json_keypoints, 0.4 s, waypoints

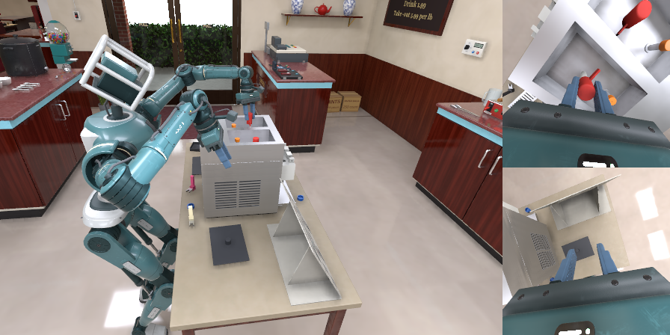R 415 -274 492, 43 -3 -90, -7 -100 0, 39. L 557 271 420, 10 -19 -98, -87 -49 1, 27. Base. Camera 374 -1060 944, 13 85 -52, 99 -13 3
{"right": {"points": [362.8, -270.5, 600.4, 416.7, -244.5, 492.2, 412.4, -303.5, 492.1]}, "left": {"points": [545.0, 293.5, 536.9, 536.2, 259.3, 419.8, 577.3, 282.4, 419.5]}, "base": [0.0, 0.0, 0.000]}

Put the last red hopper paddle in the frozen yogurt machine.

{"right": {"points": [350.8, -306.0, 606.7, 404.1, -281.1, 498.0, 399.5, -340.2, 498.4]}, "left": {"points": [550.1, 292.3, 532.9, 553.9, 264.8, 415.7, 571.4, 275.4, 415.6]}, "base": [0.0, -0.1, 0.000]}
